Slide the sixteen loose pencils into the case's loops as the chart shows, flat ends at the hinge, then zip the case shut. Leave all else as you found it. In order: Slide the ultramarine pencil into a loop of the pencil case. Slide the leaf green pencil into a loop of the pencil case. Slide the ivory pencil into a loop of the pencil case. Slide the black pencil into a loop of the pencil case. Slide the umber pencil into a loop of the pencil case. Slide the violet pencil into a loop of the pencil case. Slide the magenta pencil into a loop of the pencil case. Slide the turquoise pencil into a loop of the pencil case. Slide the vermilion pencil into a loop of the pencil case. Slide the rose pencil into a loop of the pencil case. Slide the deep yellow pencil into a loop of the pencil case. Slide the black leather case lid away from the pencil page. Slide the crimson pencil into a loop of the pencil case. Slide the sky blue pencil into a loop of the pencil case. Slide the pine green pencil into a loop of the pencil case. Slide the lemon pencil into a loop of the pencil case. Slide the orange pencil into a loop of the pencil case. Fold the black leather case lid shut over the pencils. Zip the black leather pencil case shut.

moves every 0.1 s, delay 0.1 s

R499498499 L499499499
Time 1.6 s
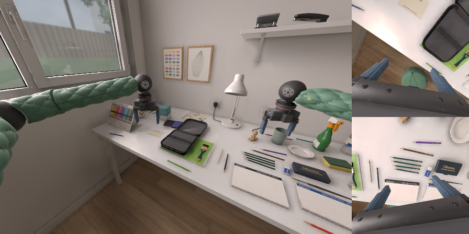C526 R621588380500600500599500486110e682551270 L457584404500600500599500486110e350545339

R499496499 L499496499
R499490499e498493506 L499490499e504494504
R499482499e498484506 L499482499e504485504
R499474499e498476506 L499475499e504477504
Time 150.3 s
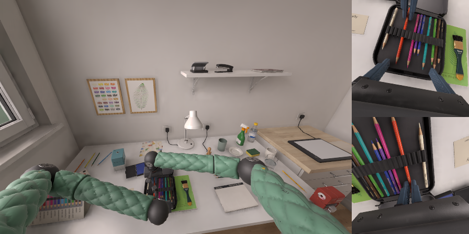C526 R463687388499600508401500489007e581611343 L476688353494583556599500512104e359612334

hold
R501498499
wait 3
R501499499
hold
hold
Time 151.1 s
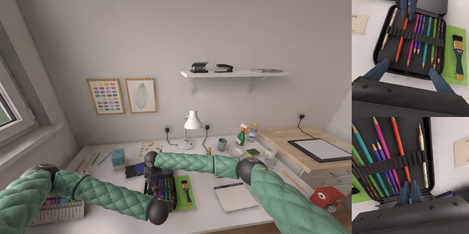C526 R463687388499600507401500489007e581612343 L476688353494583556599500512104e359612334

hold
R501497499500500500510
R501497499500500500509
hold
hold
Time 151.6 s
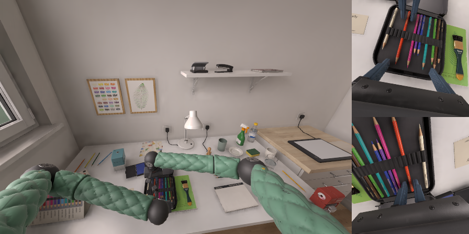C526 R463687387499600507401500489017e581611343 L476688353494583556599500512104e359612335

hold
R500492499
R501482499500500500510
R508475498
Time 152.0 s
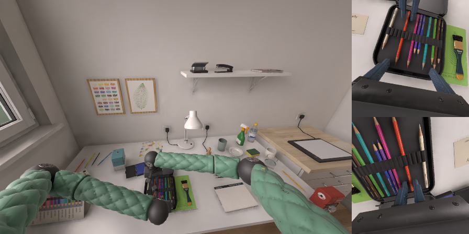C526 R463686388499600507401500489016e581611343 L476688353494583556599500512104e359612335

R518472496
R534479495
R547490494499501500500 L500508500
R557498492
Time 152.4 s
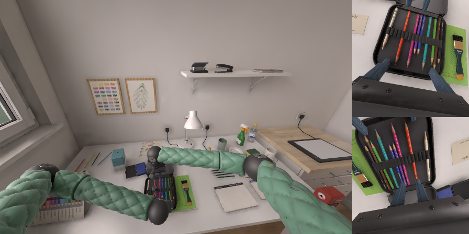C526 R470676386499600507401500489026e590606343 L476688353494583556599500512104e359612335

R561500491
R561501491499501500500e550495481
R562501492
R562501492499501499500
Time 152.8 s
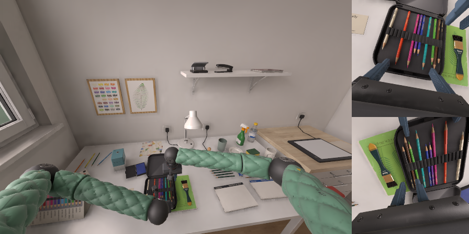C526 R495676383499600506400499491026e613605335 L476688353494583556599500512104e358612334

R562501491499501499500
R561501491499501500500
R562501491499501500500
R562501491
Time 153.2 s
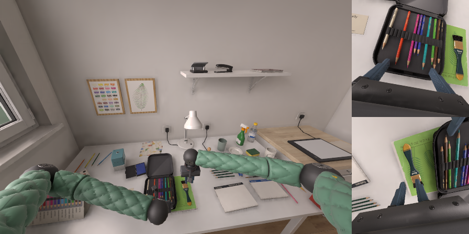C526 R521677380499600505400500492026e634602324 L475688353494583556599500512104e358612334

R564501492499501500500e542489467
R561501492499501500500
R562501492
R562501491499501499500
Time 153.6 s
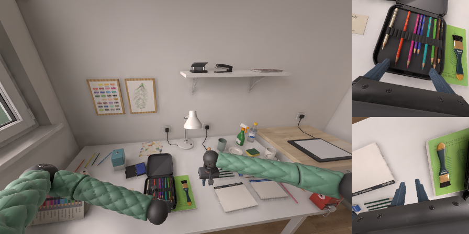C526 R548678377499600504400499494026e653597309 L475688353494583556599500512104e358612335

R563501491
R562501492499501500500
R561501492499501500500e526489465
R561501492e524487466
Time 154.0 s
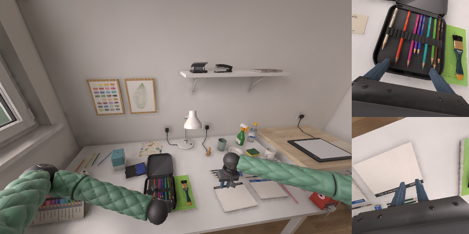C526 R574679373499600503400500495026e667593291 L475688353494583556599500512104e357612335

R560500492499501499500e521487468
R561500491
R562500491499501500500
R561501491
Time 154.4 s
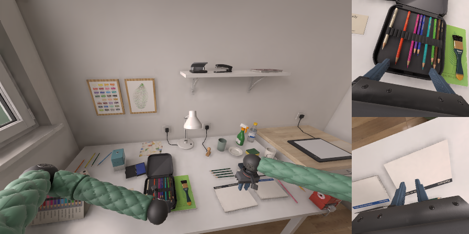C526 R601679370500600502400500496026e678587276 L475688353494583556599500512104e357612335

R562501492500501499500
R559501492500501499500
R561500492e509491477
R561500491499501500500e508490479
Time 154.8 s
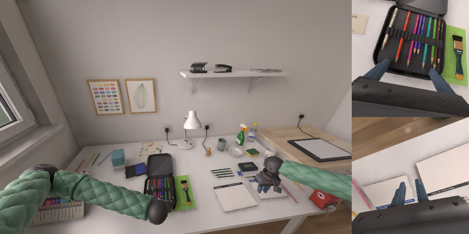C525 R627681366500600501400500497026e684584261 L475688354494583556599500512104e357612335

R560500492e506493482
R562500492499501499500e505495483
R561500491e504496485
R557500492500501500500e503497489
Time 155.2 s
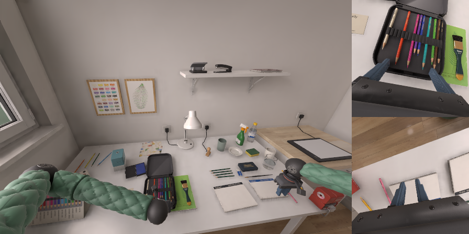C525 R653682363500600500400500498026e687579250 L475688354493583556599500512104e357612335

R551501493500501500500
R539502494
R523504496
R512503498
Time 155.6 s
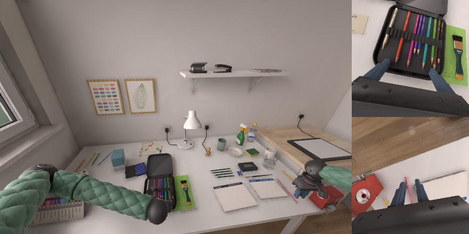C525 R675683360500600499400500500026e688578244 L474688354493583556599500512104e356612335

R503501499
hold
hold
hold
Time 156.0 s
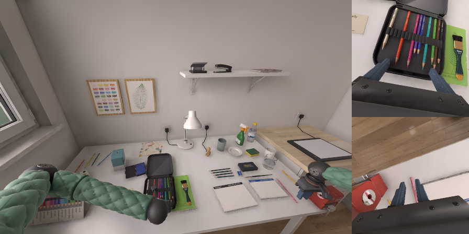C525 R678684360500600499400500500026e689578244 L474688354493583556599500512104e356612335

hold
R498499500
R497499500
R497499500
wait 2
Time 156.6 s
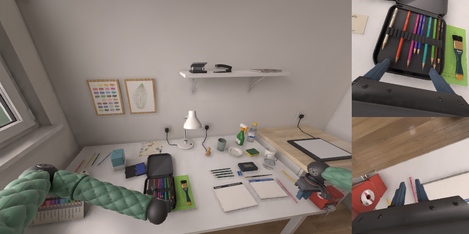C525 R678684360500600499400500500026e688578244 L474688354493583556599500512104e356612335

R499504502500501500500
R499511505
R499519509
R499523511
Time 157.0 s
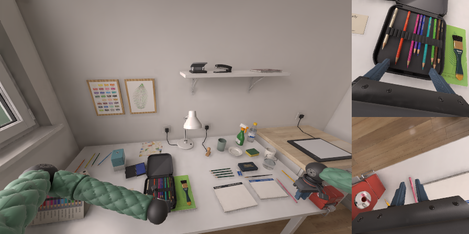C525 R678688362500600499400500500026e688580246 L474688354493583556599500512104e357612335

R499522508
R499518503
R499510500
R499504499
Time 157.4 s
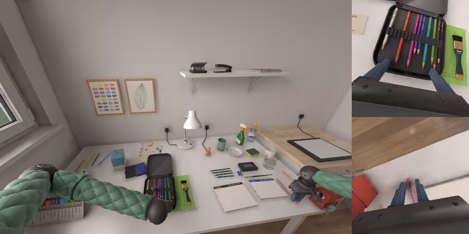C526 R678697364500600499400500501026e686584252 L474688354493583556599500512104e356612335

R499501499
hold
hold
R499499500500500500474
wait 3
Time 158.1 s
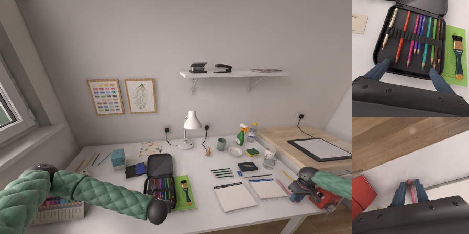C525 R678698364500600499400500501026e686585252 L475688354493583556599500512104e357612335

hold
hold
hold
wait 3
R499489499
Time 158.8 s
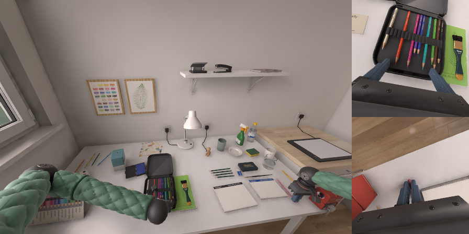C525 R678698364500600499400500501007e686585252 L474688354493583556599500512104e357612335

R497479500500501500500e501492501
R490468502500504500500
R480462504500508500500 L498509500
R465469507499514500500
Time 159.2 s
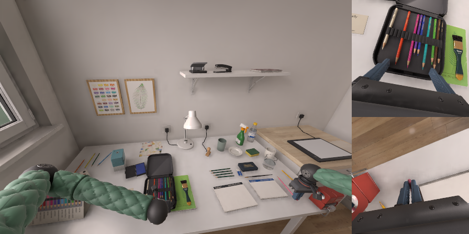C525 R676691365500600500400500503007e686582251 L474688354493583556599500512104e356612335

R451479512499519500500
R440489515498523500500e492505527
R436494516499525500500e489508534
R436496515499525500500e488510533
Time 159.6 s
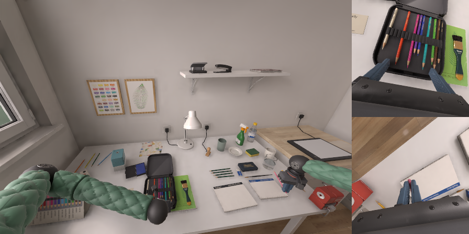C525 R657682370500600498404500529007e685581256 L474688354494582556599500512104e356612335

R435497514499525501500e486512535
R437496514499525501500
R435496515499526501500
R437496515499525501500 L498508500
